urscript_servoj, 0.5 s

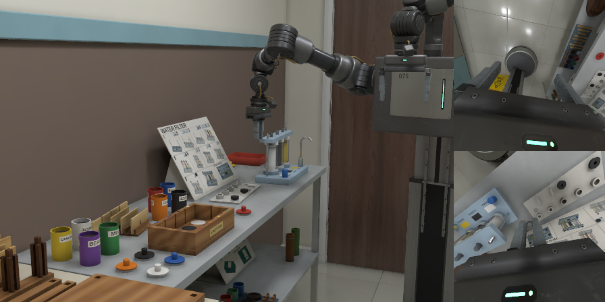R joints 113 16 96 121 68 13 40, 280 -587 212, 0 0 -100, 100 2 0, 14. L joints 142 9 -116 105 -61 46 -160, 452 81 407, 0 0 -100, 26 -97 0, 110. Torso joints 801. Base. Camera 1994 758 528, -74 -65 -17, -66 75 0
servoj([1.9807, 0.2805, 1.6699, 2.1184, 1.1800, 0.2204, 0.6963]) # right
rq_move(223) # right
servoj([2.4853, 0.1655, -2.0275, 1.8249, -1.0594, 0.8017, -2.7924]) # left
rq_move(0) # left
set_torso([0.801])
set_base([0.000, 0.000, 0.0000])

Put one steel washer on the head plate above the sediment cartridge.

servoj([2.0615, 0.4652, 1.4995, 2.1855, 1.1879, 0.2630, 0.0924]) # right
rq_move(255) # right
servoj([2.4808, 0.1657, -2.0290, 1.8266, -1.0575, 0.7962, -2.7913]) # left
set_torso([0.803])
set_base([0.000, 0.000, 0.0006])
